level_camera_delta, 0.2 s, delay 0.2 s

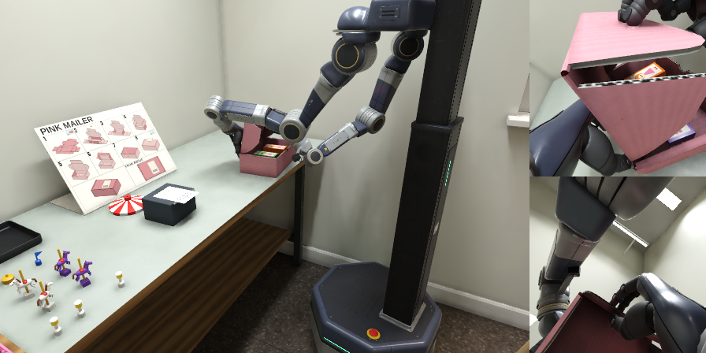R -4 342 1311, -91 -12 39, 11 -99 -5, 6, tips 14 38 123, 24 59 125, 6 59 126, -10 43 56, -22 42 51. L -98 476 1321, 16 98 -7, -33 -1 -95, 52, tips 16 -13 124, 21 -80 125, 4 -80 125, -12 -81 122, -27 -83 109. Base. Camera 1324, -1 41 91, 100 2 0

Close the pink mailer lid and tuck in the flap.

R507513497496500492522t501489501i499511499m501511499r500497508l500497506 L501500500500500500499t500500501i500500500m500500500r500500500l500500500 B500500500
